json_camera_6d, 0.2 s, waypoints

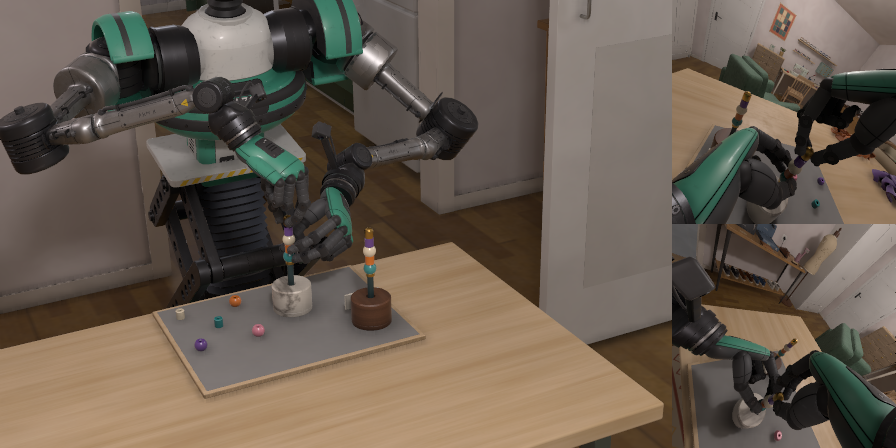R -77 -12 1765, 5 91 41, 90 14 -42, 5, tips 14 35 124, 25 55 126, 6 54 125, -10 43 56, -22 41 51. L -68 40 1791, -74 62 -27, -55 -33 76, 13, tips 15 -31 124, 24 -58 125, 6 -60 126, -10 -40 66, -21 -39 60. Base. Camera 884, -4 -91 -41
{"right": {"position": [-0.077, -0.012, 1.765], "rotation": [0.437, -0.393, 0.809, 0.898, 0.140, -0.418], "gripper": 0.005, "thumb": [0.014, 0.035, 0.124], "index": [0.025, 0.055, 0.126], "middle": [0.006, 0.054, 0.125], "ring": [-0.010, 0.043, 0.056], "little": [-0.022, 0.041, 0.051]}, "left": {"position": [-0.068, 0.040, 1.791], "rotation": [-0.385, -0.713, -0.586, -0.553, -0.330, 0.765], "gripper": 0.013, "thumb": [0.015, -0.031, 0.124], "index": [0.024, -0.058, 0.125], "middle": [0.006, -0.060, 0.126], "ring": [-0.010, -0.040, 0.066], "little": [-0.021, -0.039, 0.060]}, "base": [0.000, 0.000, 0.000]}

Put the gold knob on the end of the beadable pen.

{"right": {"position": [-0.077, -0.012, 1.766], "rotation": [0.437, -0.393, 0.809, 0.898, 0.140, -0.418], "gripper": 0.000, "thumb": [0.016, 0.045, 0.121], "index": [0.022, 0.047, 0.123], "middle": [0.006, 0.051, 0.123], "ring": [-0.011, 0.043, 0.056], "little": [-0.022, 0.041, 0.052]}, "left": {"position": [-0.069, 0.040, 1.791], "rotation": [-0.385, -0.712, -0.587, -0.553, -0.331, 0.765], "gripper": 0.012, "thumb": [0.015, -0.030, 0.124], "index": [0.024, -0.053, 0.125], "middle": [0.006, -0.061, 0.125], "ring": [-0.010, -0.040, 0.066], "little": [-0.021, -0.039, 0.060]}, "base": [0.000, 0.000, 0.000]}
